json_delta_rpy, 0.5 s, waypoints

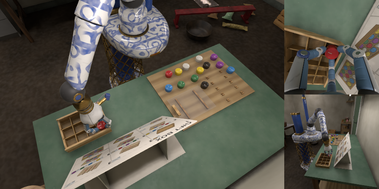R 431 -352 830, 12 10 -99, 98 -17 10, 34, tips 0 -25 147, 22 12 147, -22 13 146. Base. Camera 749 -318 1511, -46 25 -85, 47 88 0

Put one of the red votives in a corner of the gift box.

{"arm": {"position": {"x": 0.0, "y": 0.1, "z": 0.1}, "grip": 0.30, "thumb": {"thumb_x": 0.0, "thumb_y": -3.9, "thumb_z": 0.2}, "index": {"index_x": 4.2, "index_y": 2.5, "index_z": 0.0}, "middle": {"middle_x": -3.7, "middle_y": 2.5, "middle_z": 0.3}}}
